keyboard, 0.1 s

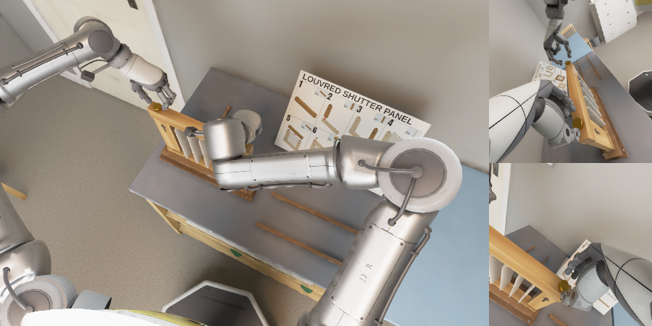R -19 764 416, 1 100 0, 41 0 91, 33, tips 15 27 134, 26 76 136, 7 76 135, -11 44 70. L -264 766 542, -2 100 0, -97 -2 25, 33, tips 15 -26 134, 25 -76 135, 7 -75 135, -11 -44 70. Base. Camera 1100, -2 91 42, 100 2 0

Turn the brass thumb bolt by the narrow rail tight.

R> d1 w1 q12 L> d1 s1 q11 x1
